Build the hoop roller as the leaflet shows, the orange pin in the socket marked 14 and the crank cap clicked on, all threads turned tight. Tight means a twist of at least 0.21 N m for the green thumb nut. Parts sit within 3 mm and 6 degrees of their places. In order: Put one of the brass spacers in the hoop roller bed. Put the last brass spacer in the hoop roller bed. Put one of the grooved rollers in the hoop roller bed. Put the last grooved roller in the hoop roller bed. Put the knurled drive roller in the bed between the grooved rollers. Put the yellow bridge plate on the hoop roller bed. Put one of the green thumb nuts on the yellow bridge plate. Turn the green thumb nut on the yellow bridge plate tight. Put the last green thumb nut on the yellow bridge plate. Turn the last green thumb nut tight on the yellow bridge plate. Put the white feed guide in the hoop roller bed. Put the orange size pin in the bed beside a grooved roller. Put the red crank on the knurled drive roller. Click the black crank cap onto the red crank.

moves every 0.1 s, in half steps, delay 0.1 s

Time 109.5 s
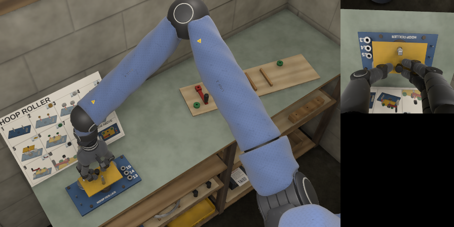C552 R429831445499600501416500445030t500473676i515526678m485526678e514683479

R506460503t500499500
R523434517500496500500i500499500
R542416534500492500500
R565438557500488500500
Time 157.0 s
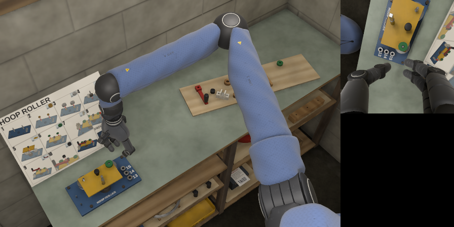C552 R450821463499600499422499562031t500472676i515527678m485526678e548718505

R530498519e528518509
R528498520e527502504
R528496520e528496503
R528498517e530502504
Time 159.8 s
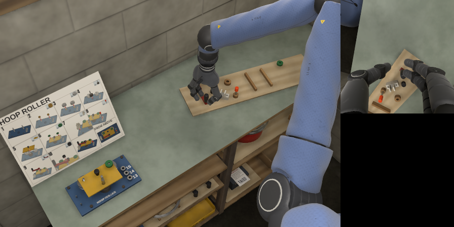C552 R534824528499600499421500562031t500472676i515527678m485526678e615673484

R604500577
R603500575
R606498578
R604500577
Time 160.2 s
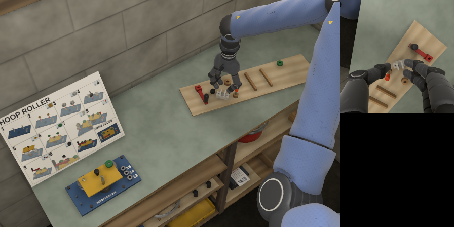C552 R556825544499600499422500562031t500472676i515527678m485526678e621672480

R601500577
R603500578
R603500578501498499500
R603500575
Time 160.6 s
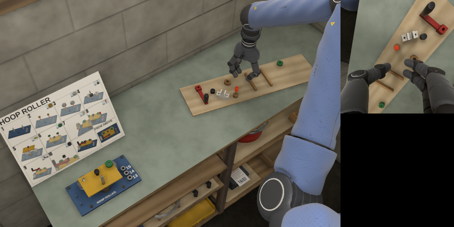C552 R578826561499600499422500562031t500472676i515527678m485526678e624673480

R601500577
R604498577e487536527
R604500577e484542530
R600500575e486552534
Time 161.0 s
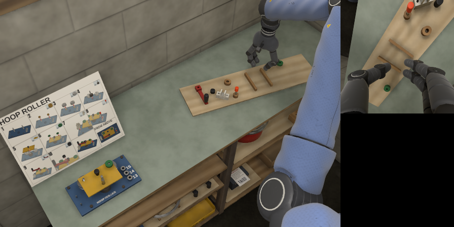C552 R600827578499600499421500561031t500472676i515527678m485526678e624678483

R601502577e486560537
R587516565
R570536554
R542546531
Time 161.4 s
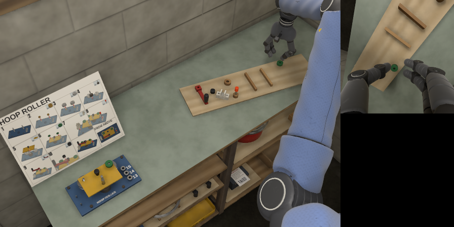C552 R621829594499600498421500561031t500472676i515527678m485526678e623688489

R514542511
R499524499
R497508494
R500498497
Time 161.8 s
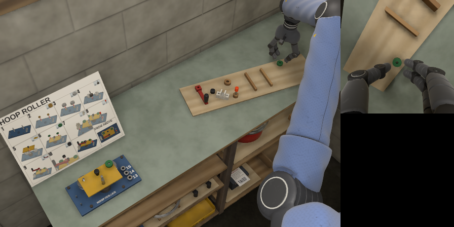C552 R626838598499600499421500561031t500472676i515527678m485526678e623696493

hold
hold
hold
R497496497
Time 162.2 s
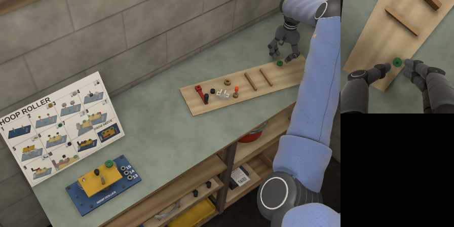C552 R626838598499600499421500561031t500472676i515527678m485526678e623696493

R494496497
hold
hold
hold
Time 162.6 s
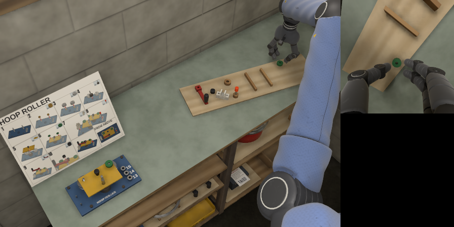C552 R626838598499600499421500561031t500472676i515527678m485526678e623696493

R500516494500498500500t500499500i500501500m500501500
R500536494
R499540496t500499500
R499530499m500501500
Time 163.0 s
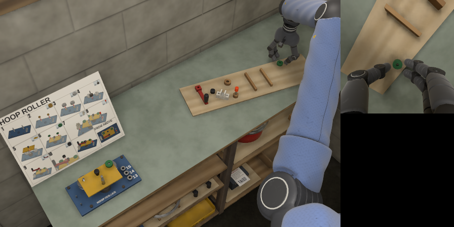C552 R626842598499600499421500561032t500472676i515527678m485527678e623699494

hold
R497502497
hold
hold
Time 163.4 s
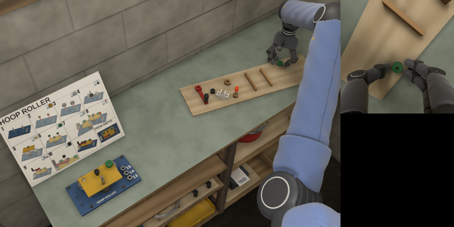C552 R626846598499600499421500561033t500471676i515527678m485527678e623701495

Rt500504500i500496500m500497500
Rt500505500i500495500m500496500
Rm500496500
Rt500505500i500495500m500496500
Rt500505500i500495500m500496500
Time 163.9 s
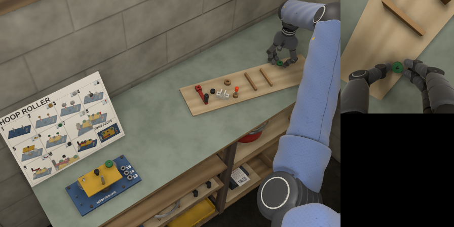C552 R626846598499600499421500561027t500474677i515524678m485524678e623701495

Rt500505500i500495500m500496500
Rt500506500i500495500m500496500
Rt500502499i500499500m500499500
Rt500507498i500497499m500497499
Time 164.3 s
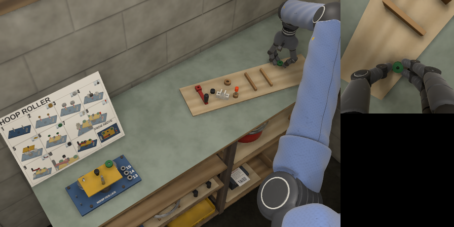C552 R626846598500600499421500561021t500476678i515520679m485521678e623701495

Rt500511495i500494497m500494497
R497496497t500514495i500492497m500492497
R497478497m500492497
R496454496501496501500i500492497m500491497
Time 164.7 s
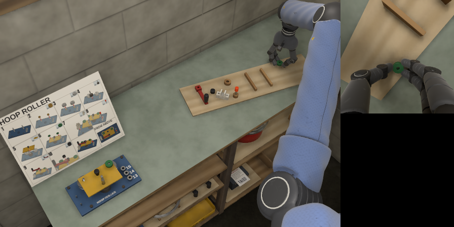C552 R626846598499600499420500561018t500479676i515519678m485520678e623701495

R480422483501486501500t500511496
R458406466500472500500
R428424445500452500500
R404458429500436500500e455428480
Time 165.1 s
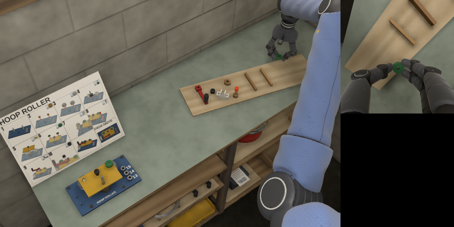C552 R620830593499600500413499548018t500479676i515519678m485520678e622689490

R396484420500428500500
R393492418499426501500
R391492416499424501500
R391490416499424501500
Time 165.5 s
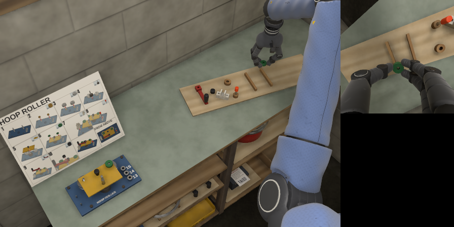C552 R599827577499600501400499498018t500479676i515519678m485520678e614672483

R393490418499426501500
R391492419499426501500
R393492420499426501500
R394492419500426500500
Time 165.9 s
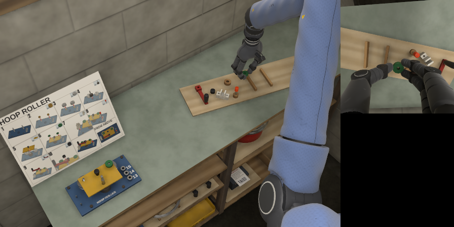C552 R576826560499600501415500447018t500479676i515519678m485520678e602660478

R394490419500426500500
R391492416499426501500e424474488
R393492418499426501500e425476487
R393492418500426500500
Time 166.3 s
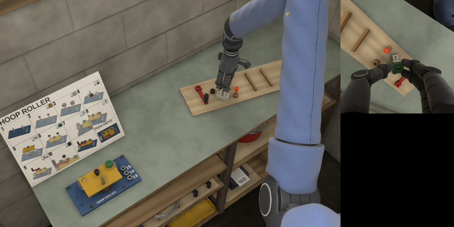C552 R554824543499600501454501411018t500479676i515519678m485520678e587652474

R393490418500426500500
R397490419499426501500
R397490419497426500500
R396492418499426501500e449496491
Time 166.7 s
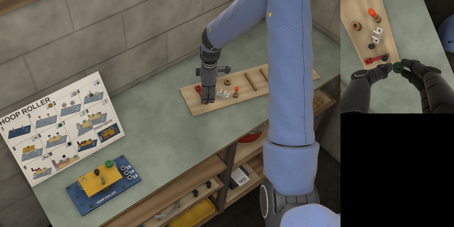C552 R529823524500600501514501401018t500479676i515519678m485520678e569645467

R394492419500426500500e499516516
R397492419500428500500e535536538
R399492420499428501500e530544547
R397492419499426501500e487534532
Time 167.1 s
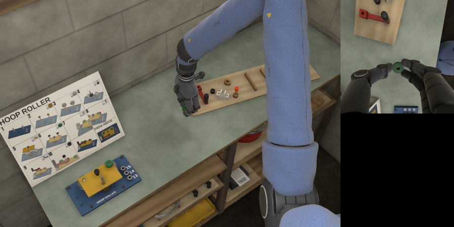C552 R510821510499600501557501418018t500479676i515519678m485520678e570646469

R391492416500426500500e469536531
R393492418501428499500e453532524
R394490416500426500500
R399490418499426499500e428522510
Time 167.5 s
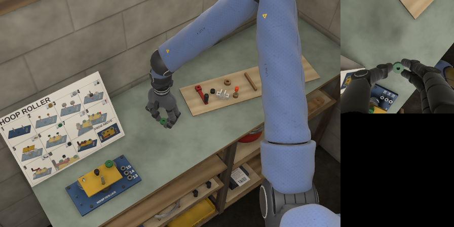C552 R487820493499600502591501460018t500479676i515519678m485520678e565652474

R399490418500426500500e431528512
R396492418499426501500e418520500
R394492419499426501500e417528501
R393490418500426500500e415528497
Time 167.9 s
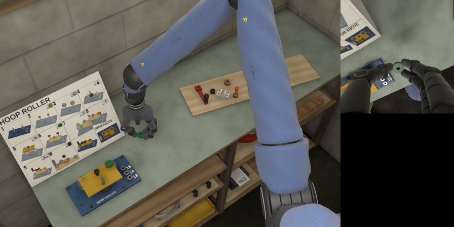C552 R465818476500600501599500513018t500479676i515519678m485520678e549654473

R396492418500426500500e418536500
R396490418500426500500e412532491
R399492418499426501500e417538493
R396490418499426501500e417542493
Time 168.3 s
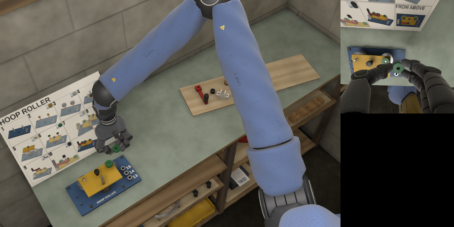C552 R440817457500600502574499567018t500479676i515519678m485520678e526661470

R399492420500428500500e412540485
R399496420500430500500e412552488
R417516430499440501500e419558493
R438538449499454501500e428546484
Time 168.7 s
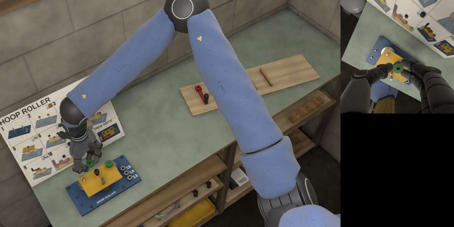C552 R419818441500600502533498594018t500479676i515519678m485520678e508669466

R468542473500474503500e448532487
R492534489
R504516499
R506504500t500508497i500493498
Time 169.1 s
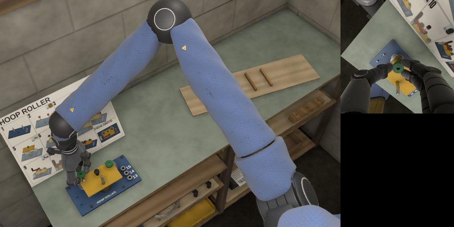C552 R415825438499600502522498598018t500479676i515519678m485520678e501673464

Rt500507498i500495498m500493497
R501498499500500500500m500493498
hold
hold
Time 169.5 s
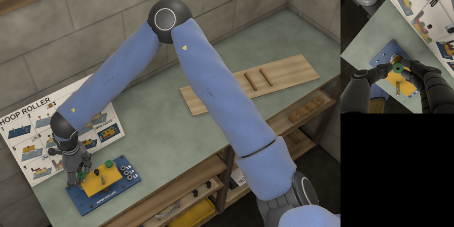C552 R415825438499600502522499598019t500478677i515519678m485520677e501674465

hold
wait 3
R504494499
R506494500
R504496499
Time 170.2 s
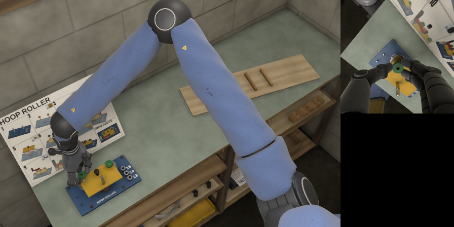C552 R415825438499600502522499598019t500478677i515519677m485520678e501674465

hold
hold
hold
hold
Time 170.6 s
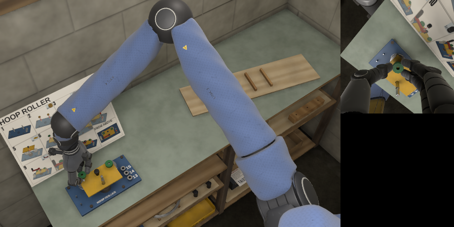C552 R415825438499600502522499598019t500478677i515519677m485520678e501673465

hold
R501502499500500497500
R500508500499500496500
R499510499
R501508499
R503508497
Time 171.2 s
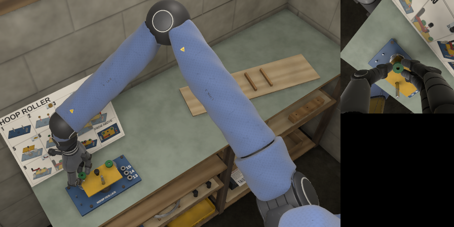C552 R415827438501600501522499597019t500478677i515519677m485520678e499675464

R503508497
R501508499
R501506499500504500500
R501504499500528500500
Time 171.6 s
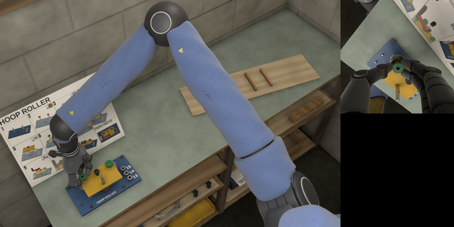C552 R415829438501600501522499598019t500478677i515519677m485520678e498676464

R501500499500558500500
R501498501500582500500m500492497
R501496501500596500500t500510497i500494498m500491497e507540533
R501496501500604500500t500511496i500493498m500490496
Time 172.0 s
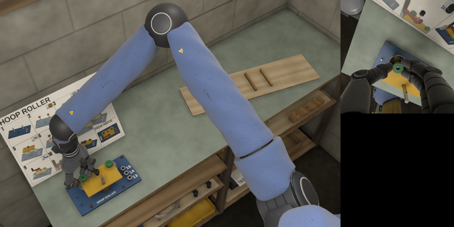C552 R415830438501600500556499583019t500478677i515519677m485520678e499679467

R501496501500606500500
R503496500501606501500
R503496500503604500500e508540528
R504496501500602500500
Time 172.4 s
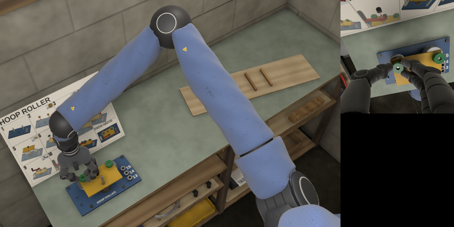C552 R415830439501600499597499523018t500478677i515518677m485520677e502686474

R504496501500600500500
R506496500500602500500
R504496499500602500500
R506496497500600500500e508532520
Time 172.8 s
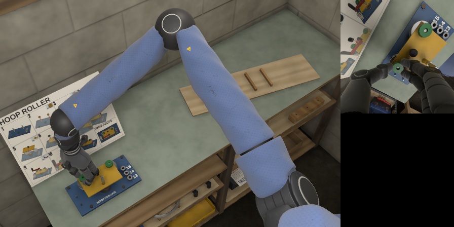C552 R415830439500600498587499451018t500478677i515518678m485520677e505693479

R506496497500600500500
R506496497500602500500
R506496497500600500500e504530516
R504496496500600500500
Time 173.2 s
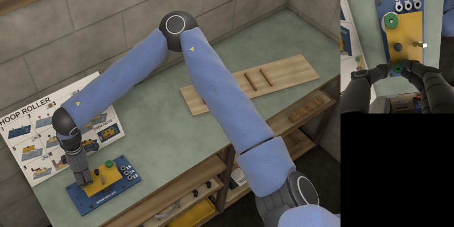C552 R416830439498600498532499405018t500478677i515518677m485520677e507698483

R504496496500598500500
R504496496500598500500
R504496496500598500500e501526510
R504496496499598501500
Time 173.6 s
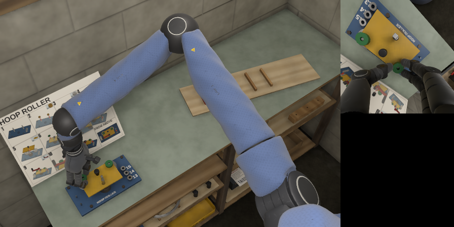C552 R416830439497600499462498408018t500478676i515518677m485520677e508702485

R503498494499596501500
R503496494500598500500
R503496494500596500500e489520500
R501498493500598500500
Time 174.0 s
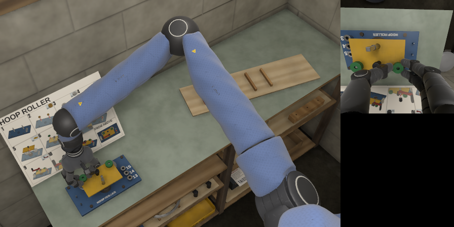C552 R416830439497600501411497454018t500478676i515518678m485520677e508706486

R501496496500598500500
R501496496500592500500e489486489
R500496494500584500500e487462479
R501496496500560500500
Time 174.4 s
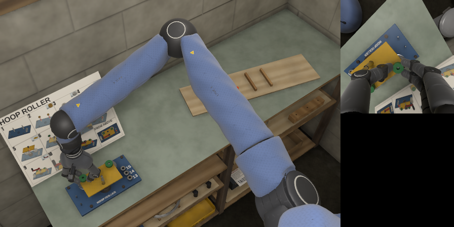C552 R416831438498600502402498522018t500479676i515518678m485520677e506706486

hold
hold
hold
R503496497499498501500t500506498i500496499m500493498
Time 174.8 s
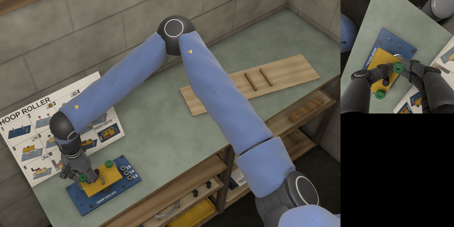C552 R416831438499600502412498547018t500479676i515518678m485521677e505703484

R501496499499490501500t500501500i500499500m500499500
R503496500499468499500t500499500i500501500m500501500
R503494500499442499500t500498500i500502500m500503500e497482492
R501492501499420499500t500497500i500503500m500504500
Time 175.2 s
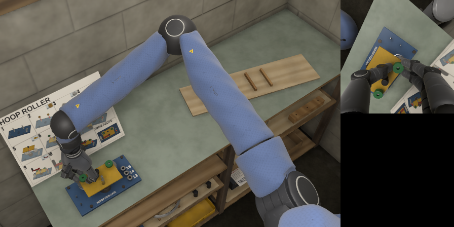C552 R416830438499600501405499533021t500477677i515520678m485522678e506701483

R500488503499406499500t500497500i500503500
R501492501499402499500m500501500
R501494501500400500500i500503500
R501496501500400500500t500499500
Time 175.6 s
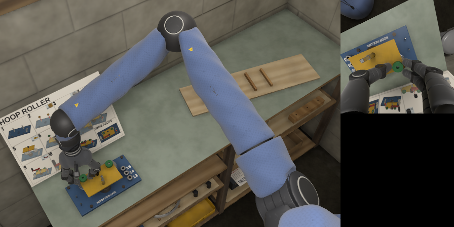C552 R416829439499600500403499475027t500474677i515523678m485525678e505696481

R500494500500400500500i500502500
R500496500501400501500t500499500m500501500
R501496499501400501500
R501496499500398500500
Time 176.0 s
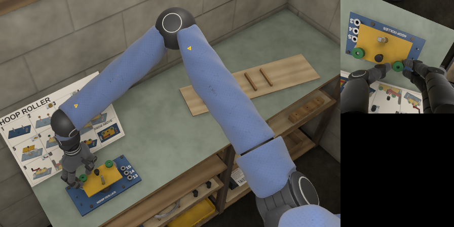C552 R416829439499600500444499417029t500473677i515525678m485525678e505691478

R500496497500400500500
R499496499500396500500
R499496499501396501500
R501496499501396501500
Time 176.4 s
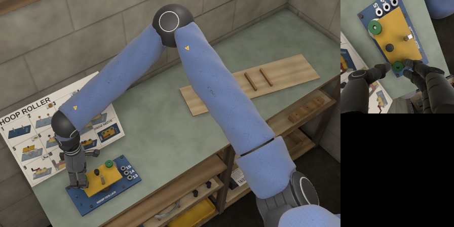C552 R415829439499600500514500401030t500473677i515525678m485526678e503684473

R503496497500396500500
R500496497500396500500e486478474
R500496497500396500500
R503496497500396500500
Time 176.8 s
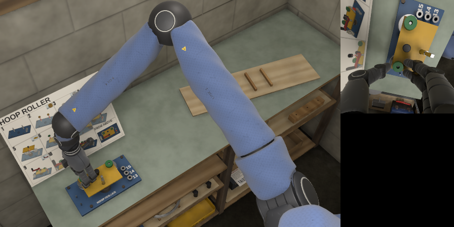C552 R415829439499600500578500438030t500473677i515525678m485526678e501678467

R503496497500396500500
R501496496501396501500
R501496496501396501500
R503494497500396500500
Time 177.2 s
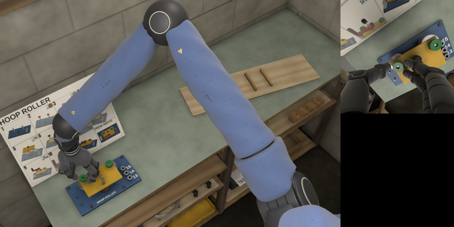C552 R415830439499600500600501509030t500473677i515525678m485526678e498671460

R503496497500394500500
R503496497500396500500
R503496497500396500500
R503496497500396500500
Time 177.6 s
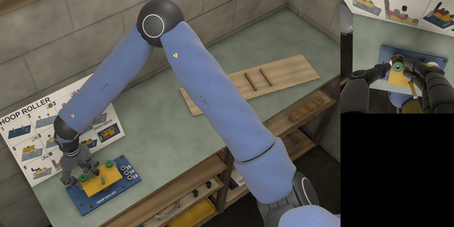C552 R415830438499600500566500575030t500473677i515525678m485526678e495664451

R504498499500398500500e483490472
R504500499500402500500e490504496
R503502500500408500500e506526534
R503502500500424500500e514542557
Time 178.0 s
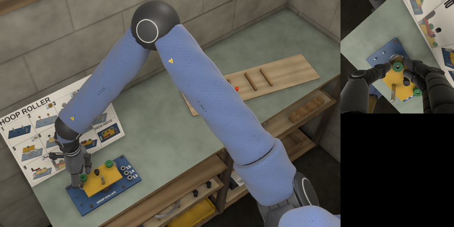C552 R416830438499600500498500600030t500473677i515525678m485526678e493661445

R503500500500456500500e510534544
R503496497500484500500
hold
hold
